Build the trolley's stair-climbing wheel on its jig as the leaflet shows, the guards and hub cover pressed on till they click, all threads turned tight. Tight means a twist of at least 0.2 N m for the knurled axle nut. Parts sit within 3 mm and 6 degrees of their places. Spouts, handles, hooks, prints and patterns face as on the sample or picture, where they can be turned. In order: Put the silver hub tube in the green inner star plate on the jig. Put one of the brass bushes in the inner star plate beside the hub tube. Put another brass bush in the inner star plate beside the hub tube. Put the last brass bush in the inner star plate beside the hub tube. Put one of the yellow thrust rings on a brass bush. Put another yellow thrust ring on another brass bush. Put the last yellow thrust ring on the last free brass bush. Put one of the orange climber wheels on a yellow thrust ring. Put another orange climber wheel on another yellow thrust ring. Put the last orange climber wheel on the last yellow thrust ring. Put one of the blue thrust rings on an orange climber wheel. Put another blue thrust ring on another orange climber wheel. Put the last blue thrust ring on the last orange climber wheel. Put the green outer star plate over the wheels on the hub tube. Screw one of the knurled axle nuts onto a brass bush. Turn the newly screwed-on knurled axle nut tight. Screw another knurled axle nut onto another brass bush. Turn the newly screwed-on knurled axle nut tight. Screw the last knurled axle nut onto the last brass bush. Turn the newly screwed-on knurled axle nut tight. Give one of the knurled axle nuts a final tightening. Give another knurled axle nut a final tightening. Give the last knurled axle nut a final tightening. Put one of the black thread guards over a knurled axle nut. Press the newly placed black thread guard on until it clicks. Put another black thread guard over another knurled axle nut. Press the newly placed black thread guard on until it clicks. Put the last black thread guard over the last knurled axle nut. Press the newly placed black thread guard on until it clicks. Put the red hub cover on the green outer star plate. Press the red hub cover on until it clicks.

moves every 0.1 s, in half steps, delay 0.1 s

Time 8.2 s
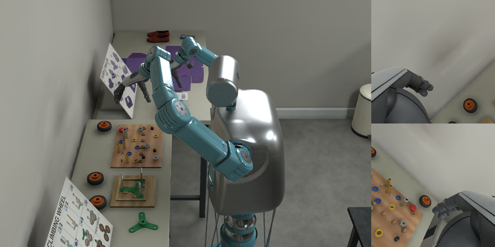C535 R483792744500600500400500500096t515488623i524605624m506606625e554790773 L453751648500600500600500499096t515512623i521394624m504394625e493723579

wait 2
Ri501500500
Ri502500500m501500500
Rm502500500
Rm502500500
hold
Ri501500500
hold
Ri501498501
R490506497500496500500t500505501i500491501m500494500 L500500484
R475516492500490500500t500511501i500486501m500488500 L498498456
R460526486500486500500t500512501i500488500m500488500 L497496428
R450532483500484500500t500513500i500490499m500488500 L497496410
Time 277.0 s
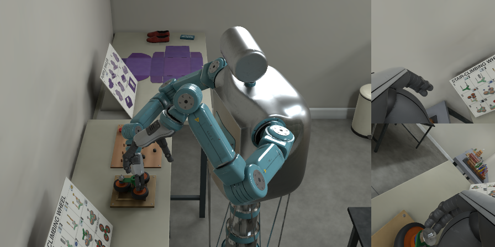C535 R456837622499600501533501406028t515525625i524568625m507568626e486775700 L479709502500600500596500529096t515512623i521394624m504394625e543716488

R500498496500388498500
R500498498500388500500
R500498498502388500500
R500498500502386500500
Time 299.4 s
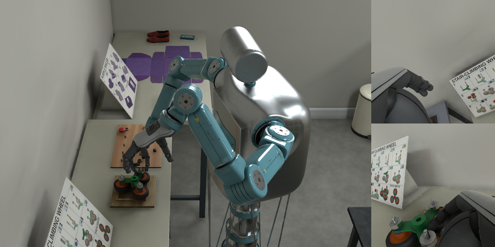C535 R456838645524557422404500471018t515524624i515570625m506543574e499760727 L479709502500600500596500529096t515512623i521394624m504394625e543716488

R500500500
hold
Rt500501501
Rt500504501i500497501
hold
Rt500506500i500496500
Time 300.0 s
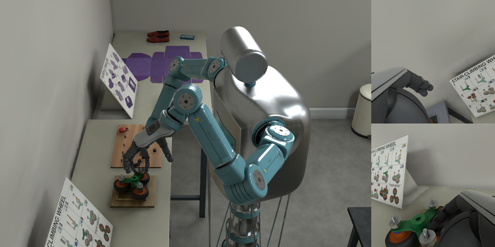C535 R456838645524557422404500471016t515526625i515570626m506543574e499760727 L479709502500600500596500529096t515512623i521394624m504394625e543716488

Rt500501500i500496500
Rt501509498i501491498m500500499
R500500500500502500500t501510497i502490497m500500498
R502500500500514500500t501508498i501492498m500500497
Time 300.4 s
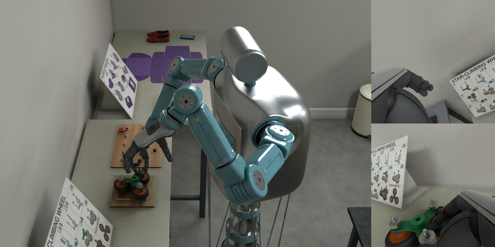C535 R456838645523557422404500471011t515528625i515565625m506544574e499760727 L479709502500600500596500529096t515512623i521394624m504394625e543716488

R504498500500528500500t501509498i501492498
R506498501500532500500t501511497i501492498m500500498e556530519
R504500500500528500500i501490497
R502500500498526502500t502511497i501488497m500500499
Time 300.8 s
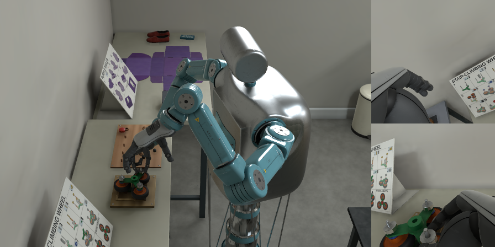C535 R456838645507557419400500491010t514530624i516566625m506544571e510766730 L479709502500600500596500529096t515512623i521394624m504394625e543716488

R504498500498530502500
R504498500500534500500t504513497i502486496m500500499
R502500502502528500500
R500502502502516500500t505514496i503484495m500500499
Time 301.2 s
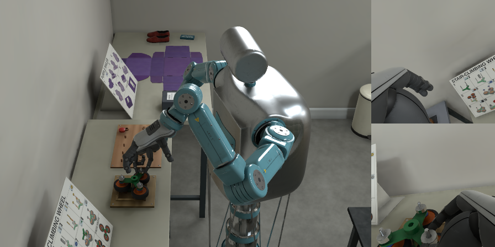C535 R457838645492557418401500510010t513530624i515566626m506544570e515769731 L479709502500600500596500529096t515512623i521394624m504394625e543716488

Rt505515496i502483495
Rt505517495i502483494m500500499
Rt505518495i502482494
R500500500500508500500t505519494i503481493
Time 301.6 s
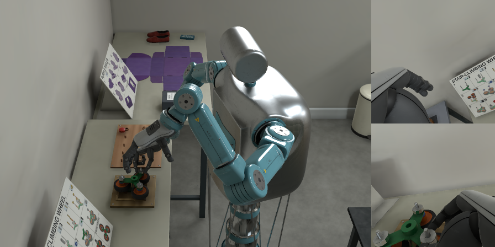C535 R456838645488557419401500514009t514530624i516565625m506544569e515769730 L479709502500600500596500529096t515512623i521394624m504394625e543716488

R502500500500524500500
R504500500500536500500t505521493i503479492m500500499
R506500499500542500500
R504500500500532500500t506523492i503478492
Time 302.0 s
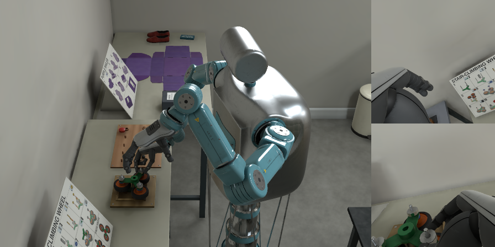C535 R457838645471557424407500536009t514530624i516565625m506544568e517773729 L479709502500600500596500529096t515512623i521394624m504394625e543716488

R502500500500516500500t506524491i503477491m500500499
hold
Rt506525491i503475490
Rt506526491i504474490
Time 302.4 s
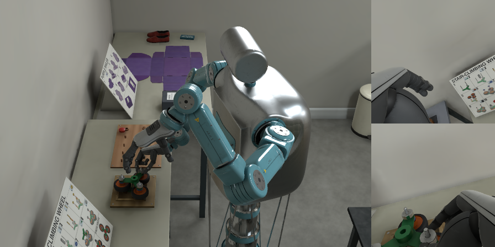C535 R457838645466557426409500542009t514530624i515565625m506544568e517775728 L479709502500600500596500529096t515512623i521394624m504394625e543716488

R502500500500510500500t507528490i505473489m500500499
R504500500500526500500
R506500497500536500500t507529488i505472488
R506500497500540500500t507530488i505471487
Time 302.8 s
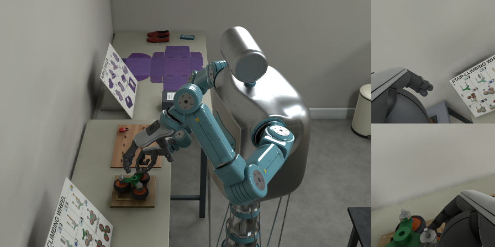C535 R457838645455557432417500555009t514530624i516565625m506544567e519780725 L479709502500600500596500529096t515512623i521394624m504394625e543716488

R504500498500532500500t507531487i504469486
R500498500500518500500t508531487i503468485
R500498502t508532486i503467484m500501499
R502498504
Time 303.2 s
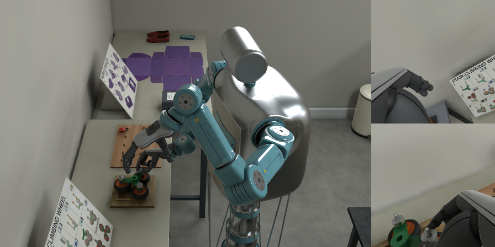C535 R457838644446557439426501567008t516531624i516564625m506544567e521785720 L479709502500600500596500529096t515512623i521394624m504394625e543716488

Rt506534485i505467484
R504500504500508502500
R506500501500524500500t506536484i506466483
R506498501500536500500t506536483i505465482m500500499
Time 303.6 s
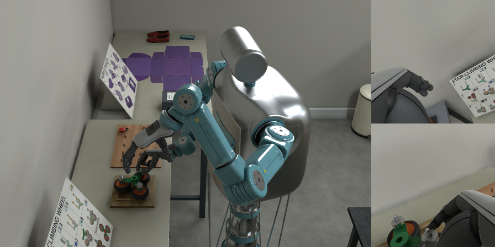C535 R457838644441557443431500572008t516531624i517564625m506545566e522788718 L479709502500600500596500529096t515512623i521394624m504394625e543716488

R506498499502538500500t507537482i506464481e513540451
R506500501502530500500
R506500503500516500500t508538481i507463480
hold
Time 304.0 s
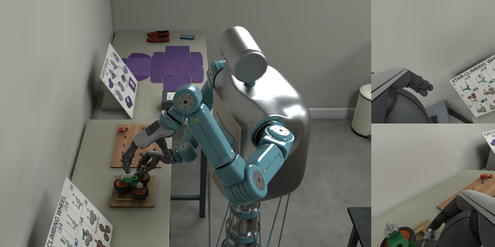C535 R455838644430557456447500585000t523539622i516559624m507545565e524794709 L478709502500600500596500529096t515512623i521394624m504394625e543716488

Rt499534481i508464479m500500499
hold
Rt498515493i503481492
Rt500499500i500499500m500500501
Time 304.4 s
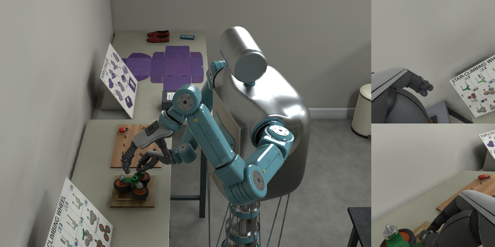C535 R455838644430557457448499585000t523544620i516558624m507545564e524795709 L478709502500600500596500529096t515512623i521394624m504394625e543716488

Rt500498500i500500499m500500501
Ri500500499
Rt499499499i501500499
Rt498499499i500500499
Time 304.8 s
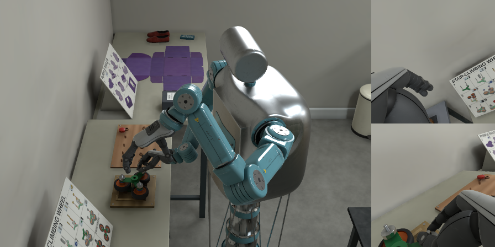C535 R456838644430557457448500585000t525540621i516563625m507545565e524794709 L479709502500600500596500529096t515512623i521394624m504394625e543716488

Rt495490502i500505500m500499503
Rt491485503i500507500m500498504
Rt488483503i500507500m500500503
Rt487482503i500503501m500500506
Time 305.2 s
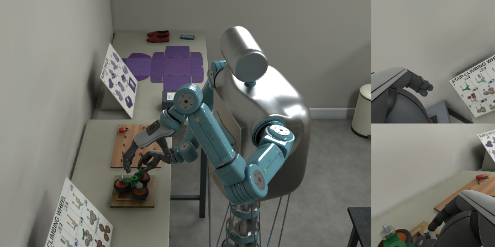C535 R457838645430557457447500585014t520528623i516570625m507543568e525794710 L479709502500600500596500529096t515512623i521394624m504394625e543716488

R500502498500500500500t488487501m500500506
Rt499499500
R500500502500490500500t503505500
R498500504500476500500
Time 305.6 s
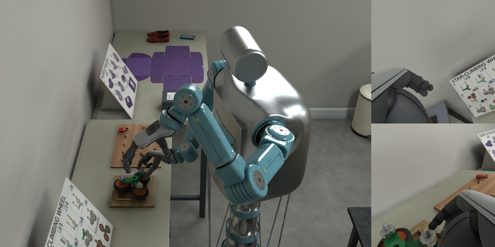C535 R457838645431557455445500584022t512520624i516571626m507543574e524794711 L479709502500600500596500529096t515512623i521394624m504394625e543716488

R497500506500464500500
R496500504500460500500
R496500504500460500500t501501500
R496500504500460500500
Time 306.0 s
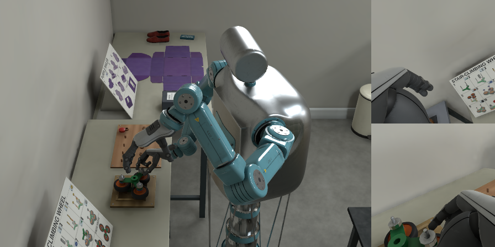C535 R457838645446557438425500566019t515523624i516571626m507543574e521784721 L479709502500600500596500529096t515512623i521394624m504394625e543716488

R496500504500460500500
R494500505500460500500
R494500503500462500500
R494500503500462500500
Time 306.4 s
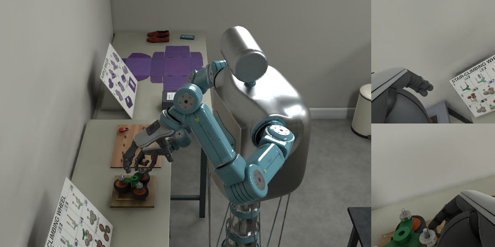C535 R457838645466557426409499542018t515523624i516571626m507543574e517775728 L479709502500600500596500529096t515512623i521394624m504394625e543716488

R494500503500460500500
R492498503500460500500
R494500501500462500500
R496498500498462500500
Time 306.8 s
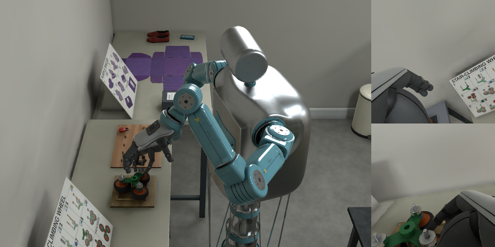C535 R456838645488557419401499514018t515523624i516571626m507543574e515769730 L479709502500600500596500529096t515512623i521394624m504394625e543716488

R496500498498466498500e494496501
R496502500502472498500
R494502501502476500500
R496500500500474500500
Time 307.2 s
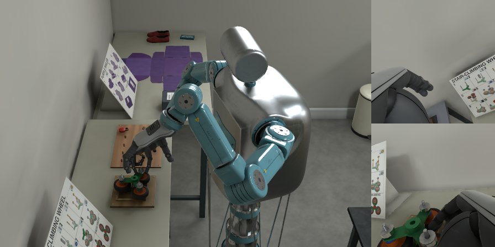C535 R456838645506558419400500492018t515523624i516571626m507543574e512767730 L479709502500600500596500529096t515512623i521394624m504394625e543716488

R496498498498470500500
R496498498500466500500
R498500500500476498500
R502500500500490498500
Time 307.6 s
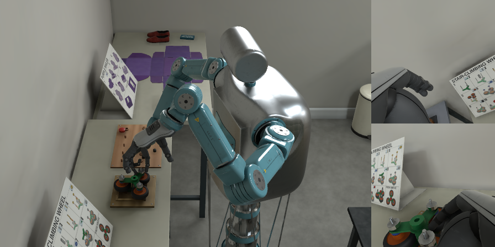C535 R455838645523557421404500472018t515523624i516571626m507543574e500760727 L479709502500600500596500529096t515512623i521394624m504394625e543716488

hold
hold
Rt500503500i499497500
Rt500505500i499495500
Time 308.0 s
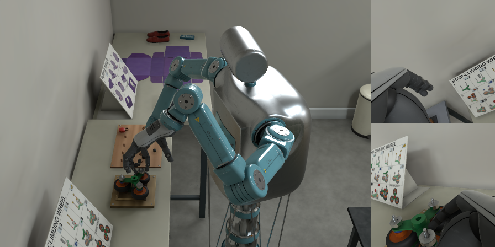C535 R456838645524557421404500471018t515524624i515570626m507543574e500760727 L479709502500600500596500529096t515512623i521394624m504394625e543716488

Rt500505500i500494500
Rt500505500i500494500
Rt500501500i500498500
R500500500500502500500t502519494i503481493m500501499
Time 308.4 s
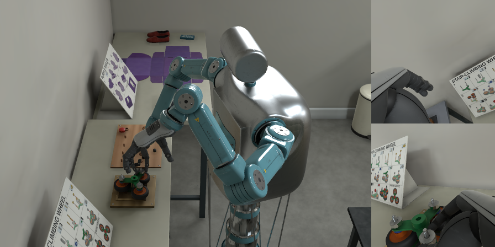C535 R456838645524557421404500471012t515527625i515566626m507543574e500760727 L479709502500600500596500529096t515512623i521394624m504394625e543716488

R502500500500516500500t504536484i507464482m500500497
R504500500500530500500t507548473i510454471
R504500504502522500500m500500497
Rm500500497
